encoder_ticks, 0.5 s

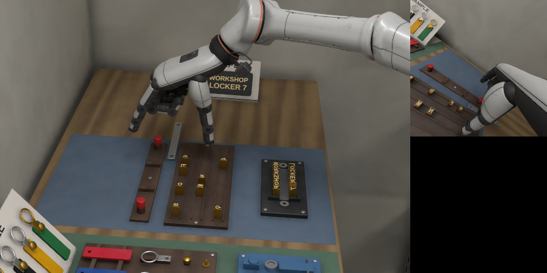R joints 21 25 75 20 59 -74, 762 -142 78, 10 4 -99, 93 35 11, 95, tips 22 -11 176, 22 147 176, 8 62 106, -14 57 94, -31 55 84. Torso joints 285. Base. Camera 212 959 799, 34 -79 -51, -91 -41 3
2289,2330,2905,2279,2723,1211,95,22,-11,176,22,147,176,8,62,106,-14,57,94,-31,55,84,285,0,0,2048

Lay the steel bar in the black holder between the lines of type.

2298,2359,2859,2250,2746,1222,79,22,1,177,22,136,178,8,62,105,-15,57,95,-31,56,85,285,0,0,2048
